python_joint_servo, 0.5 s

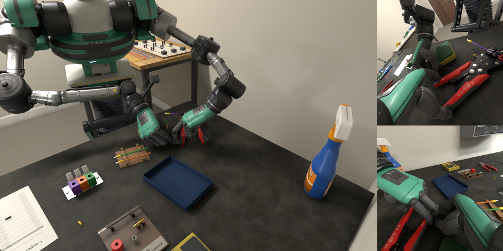R joints 64 16 -88 99 5 -68 131, 502 141 14, 24 62 -75, 93 -37 0, 0, tips 15 40 123, 17 51 125, 6 44 68, -10 41 61, -21 40 55. L joints 65 41 -57 69 102 -90 -92, 524 206 15, 1 -3 -100, 38 93 -2, 80, tips 15 1 125, 24 -93 126, 6 -94 125, -10 -43 56, -22 -41 51. Torso joints 224. Base. Camera 1059 -67 457, -76 36 -54, 43 90 0
right.servo_j([1.125, 0.277, -1.540, 1.733, 0.095, -1.184, 2.288])
right.gripper.move(0.000)
right.move_thumb(0.015, 0.040, 0.123)
right.move_index(0.017, 0.051, 0.125)
right.move_middle(0.006, 0.044, 0.068)
right.move_ring(-0.010, 0.041, 0.061)
right.move_little(-0.021, 0.040, 0.055)
left.servo_j([1.137, 0.714, -0.994, 1.199, 1.782, -1.567, -1.610])
left.gripper.move(0.080)
left.move_thumb(0.015, 0.001, 0.125)
left.move_index(0.024, -0.093, 0.126)
left.move_middle(0.006, -0.094, 0.125)
left.move_ring(-0.010, -0.043, 0.056)
left.move_little(-0.022, -0.041, 0.051)
torso.move(0.224)
base.move(0.000, 0.000, 0.000)

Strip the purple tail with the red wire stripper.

right.servo_j([1.125, 0.224, -1.532, 1.675, 0.098, -1.174, 2.278])
right.move_thumb(0.019, 0.072, 0.106)
right.move_index(0.025, 0.020, 0.106)
right.move_middle(0.007, 0.044, 0.065)
right.move_ring(-0.010, 0.041, 0.058)
right.move_little(-0.020, 0.041, 0.053)
left.servo_j([1.129, 0.706, -0.997, 1.222, 1.781, -1.558, -1.584])
left.gripper.move(0.064)
left.move_thumb(0.017, -0.046, 0.119)
left.move_index(0.023, -0.073, 0.126)
left.move_middle(0.006, -0.074, 0.122)
left.move_little(-0.021, -0.041, 0.052)
